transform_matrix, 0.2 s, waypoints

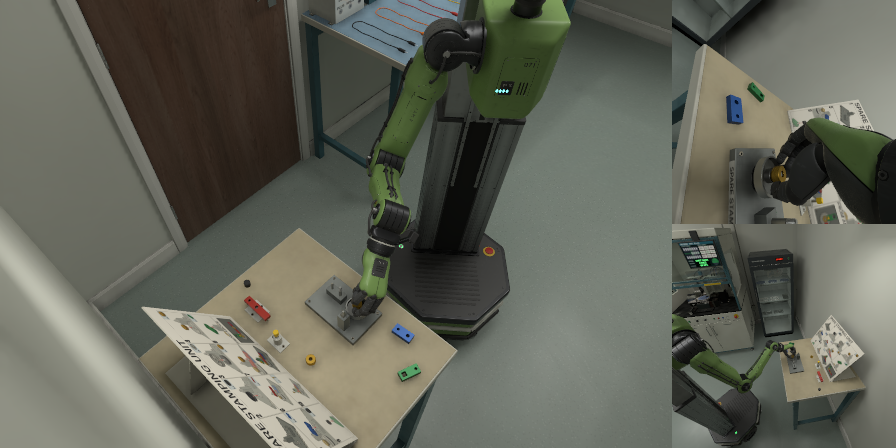R 566 -335 66, 14 -47 -87, 99 14 8, 26, tips 15 26 124, 24 67 125, 6 67 126, -10 40 66. Camera 1114 -319 1075, -61 -7 -79, -9 100 -2
matrix: -0.081 0.987 0.140 0.566 0.874 0.138 -0.467 -0.335 -0.480 0.084 -0.873 0.066; gripper: 0.026; thumb: 0.015 0.026 0.124; index: 0.024 0.067 0.125; middle: 0.006 0.067 0.126; ring: -0.010 0.040 0.066

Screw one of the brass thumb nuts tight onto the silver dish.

matrix: -0.064 0.988 0.138 0.566 0.882 0.120 -0.456 -0.335 -0.467 0.092 -0.879 0.065; thumb: 0.015 0.026 0.125; index: 0.024 0.067 0.126; ring: -0.010 0.040 0.067
